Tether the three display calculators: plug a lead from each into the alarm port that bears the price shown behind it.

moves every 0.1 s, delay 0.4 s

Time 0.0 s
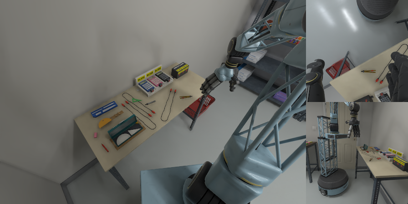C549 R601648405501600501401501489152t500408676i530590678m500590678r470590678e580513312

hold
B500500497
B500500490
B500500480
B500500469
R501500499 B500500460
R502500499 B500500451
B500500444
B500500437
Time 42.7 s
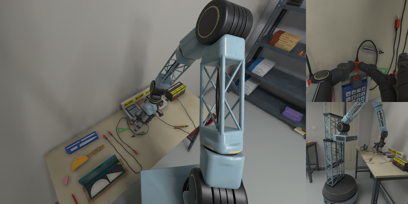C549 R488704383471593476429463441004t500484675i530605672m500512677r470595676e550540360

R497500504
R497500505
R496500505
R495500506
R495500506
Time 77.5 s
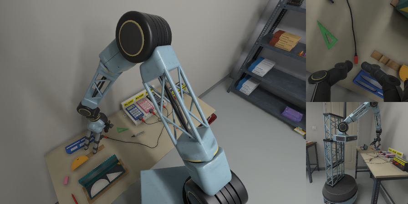C549 R421699359500600500462500407019t500478676i530624657m500520678r470624657e494542344

R498509501500498500500
R497519502500495500500
R497526502500494500500
R498526501501495500500
R499521500501497500500
R499515500
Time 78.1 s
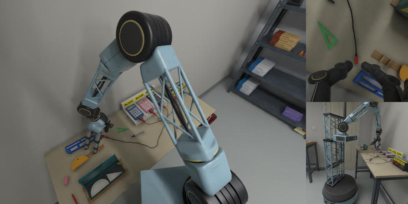C549 R421700359500600500463500407019t500478676i530625657m500520678r470624657e494543345

hold
hold
R500501500
Rt500499500
Rt500501500m500499500
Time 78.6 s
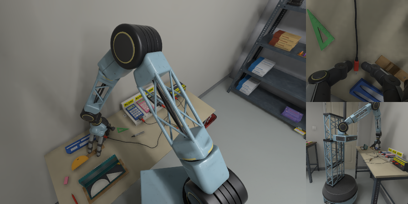C549 R420712359501600501470501405019t500478676i530625657m500520678r470624657e488550348

Rt500504500m500496500
hold
Rm500496500
Rt500504500m500496500
Rm500496500
Rt500504500m500496500
Rt500504498i500499501m500492497r500499501
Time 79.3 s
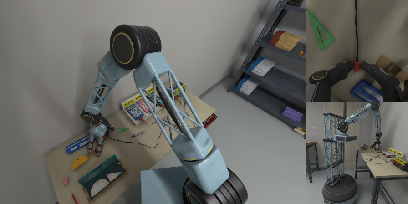C549 R420712360500600501470501405014t500480675i530625657m500518678r470624657e488550348

Rt500515494i500494505m500477489r500495504
Rt500524487i500493506m500463478r500493506
Rt500527486i500492506m500461476r500492506
Rt500527486i500492506r500492506
Ri500492506r500492506
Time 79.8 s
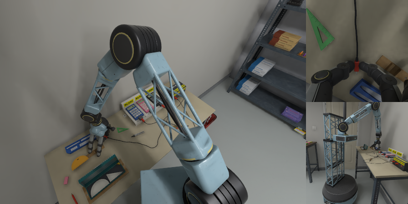C549 R420712360500600501470501405007t500483675i530624657m500514678r470624657e488550348

Ri500492505r500492505
Ri500492505r500492505
R501499500i500492505r500492505
R502490501i500492505r500492505
R503477503499500500500i500492504r500492505
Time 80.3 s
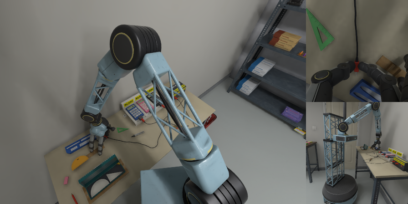C549 R420712360500600501470501405004t500484675i530612667m500512677r470612667e488551348

R508463505499502500500i500493503r500491504
R515455506499505500500i500495502r500492504
R523451506498509501500
R532453507498513501500
R541460510498514501500
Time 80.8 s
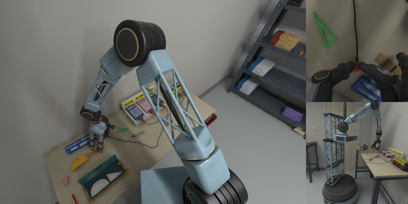C549 R421706360500600500470500405004t500484675i530599674m500512677r470602673e491548348

R548469511497514501500
R553479514496512501500
R555486517496511501500
R555490519495509502500e533485490
R554492520495508503500e529487489
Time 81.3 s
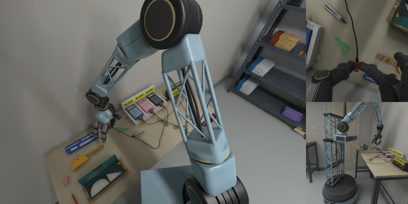C549 R437683364498600498452497412004t500484675i530596675m500512677r470595676e511531341

R551493520496507503500
R551494521496507502500
R551494522496506503500
R551495522496506503500
R553496523496506504500
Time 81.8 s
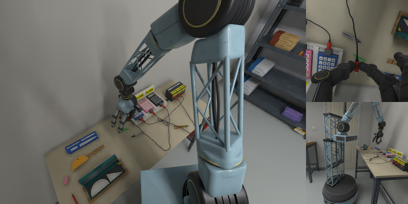C549 R465676374492599491437488423004t500484675i530596676m500512677r470595676e532522336

R554496525495505504500
R554497526495505504500
R553497527496504504500
R553498527496503504500
R553498529496503504500
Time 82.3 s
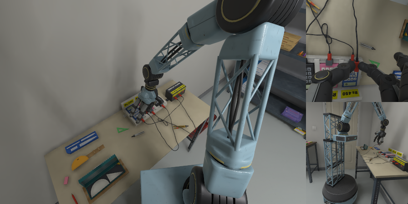C549 R493673385484598486430479432004t500484675i530596676m500512677r470595676e552520335

R552499530496503504500
R551500530496502505500
R550501531496501505500e530521514
R550504534496500505500
R548507535496500505500
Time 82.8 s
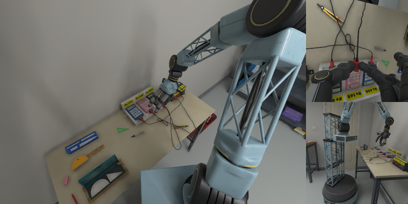C549 R521672400475595479428468438004t500484675i530596676m500512677r470595676e573526339

R548511535496500504500
R546513535496500504500
R544516537496500505500
R542520538496500505500
R541523538497500504500
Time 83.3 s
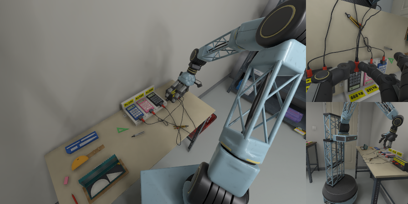C549 R547673417466590472431456442004t500484675i530596676m500512677r470595676e590538347

R535525539497501503500
R528528538498501503500
R518533536498500502500
R505538532
R493537525500500500500
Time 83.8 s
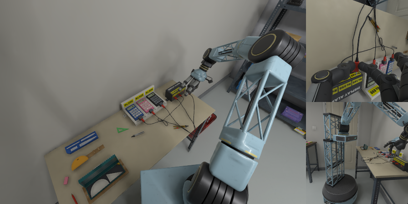C549 R570683437459584465436446446004t500484675i530596676m500512677r470595676e603562360

R488530516
R490519509
R494509504
hold
hold
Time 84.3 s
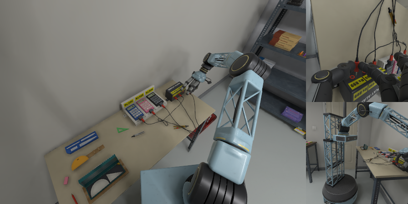C549 R575701452456581462438442448004t500484675i530596676m500512677r470595676e603590375

R500499500501500500500
hold
hold
hold
hold
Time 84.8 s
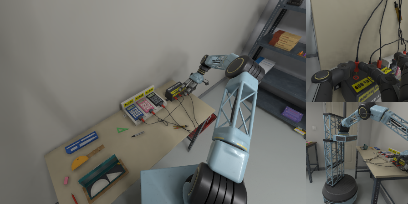C549 R573704454456582463437442448004t500484675i530596676m500512677r470595676e601595377

R499500499
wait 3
R499501501
R498501503
R498501504
R497500504
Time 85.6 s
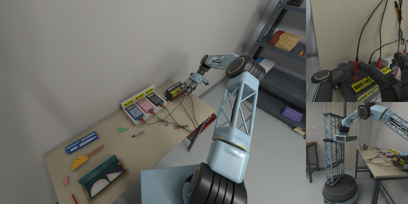C549 R573704454456582463437443447004t500484675i530596676m500512677r470595676e601594377

R496499504
R495499505
R495500505
R495500506500501500500
R495499507
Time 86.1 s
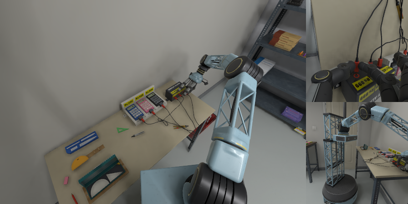C549 R572705456456582463437443447004t500484675i530596676m500512677r470595676e600596378

R494500507
R494500507
R494500507
hold
Rt500518490i500499501m500467479
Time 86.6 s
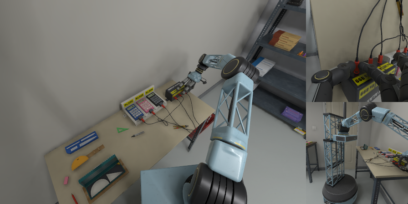C549 R570705458456582463437443448004t500484675i530596676m500512677r470595676e598598380

R500503500
R502503498
R502504497t500519490m500467479
hold
R502504498
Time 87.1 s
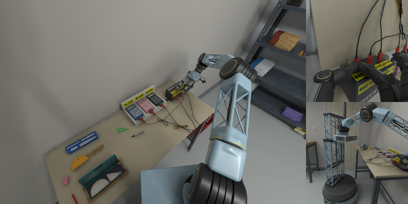C549 R569704460456582463437442448000t500491672i530596676m500507675r470595676e596599381

hold
R502503498t500518490m500467480
R502503499t500511494i500508496m500477487r500508496
R501502499t500497500i500517491m500497498r500517491
R501502500t500487503i500527482m500512503r500527483
Rt500485504m500515504r500522484
R499502499t500486504m500516504r500512490
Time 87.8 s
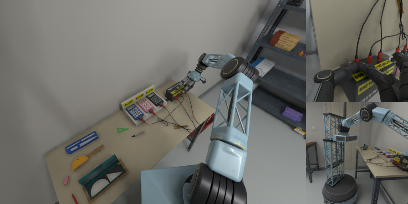C549 R569704460455582464437442448000t500491672i530595676m500507675r470595676e598598380

Rt500494502i500506495m500507502r500505495
R500498500t500498500m500502500
R505493501t500499500i500501499m500501500
R511486501
R518476497t500499500
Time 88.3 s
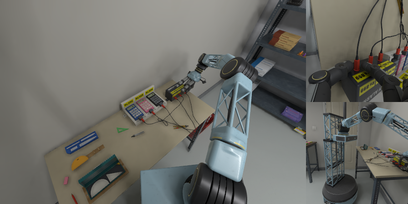C549 R569704459456582464437442448021t500477676i530623659m500521678r470623658e597599380

R523469493501500499500
R524465486504500495500e518460478
R521465481508500490500e523447468
R519466479510500487500e523443461
R516468479512499485500e518443458
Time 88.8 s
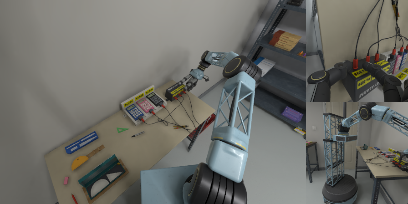C549 R574697459456582464437443448024t500476676i530624657m500523678r470624657e599596378

R515471479513499483500e511443456
R515470477514500483500e509446454
R516468475514500483500e511452451
R516471477512500485500e505458456
R512478482508500490500e494466469
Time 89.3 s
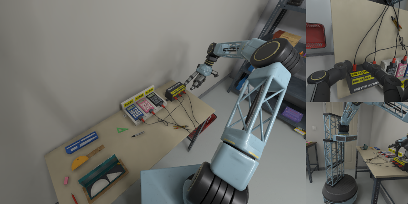C549 R585680449475594479427467440024t500476676i530625657m500523678r470624657e609569361

R507486489504500495500e491478483
hold
hold
hold
hold
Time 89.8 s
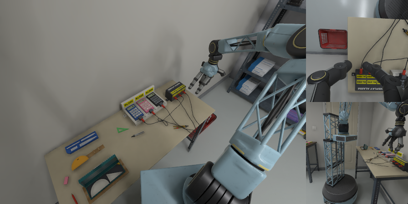C549 R593666439499600500423499436024t500476676i530625657m500523678r470625657e611545339

hold
hold
hold
hold
hold
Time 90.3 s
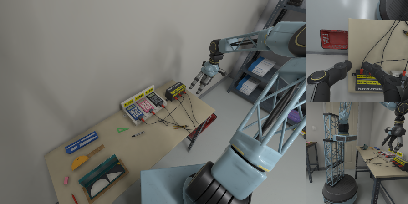C549 R594666438500600500423500436024t500476676i530625657m500523678r470625657e610543337

hold
hold
hold
hold
hold
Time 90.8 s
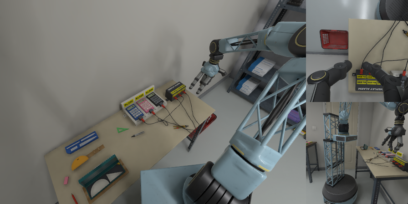C549 R594666438500600500423500436024t500476676i530625657m500523678r470625657e610543337

hold
hold
hold
hold
hold
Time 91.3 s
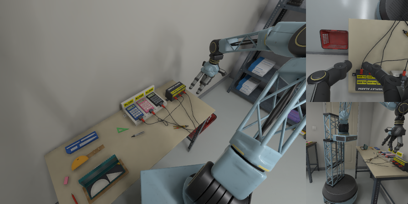C549 R594666438500600500423500436024t500476676i530625657m500523678r470625657e610543337

done
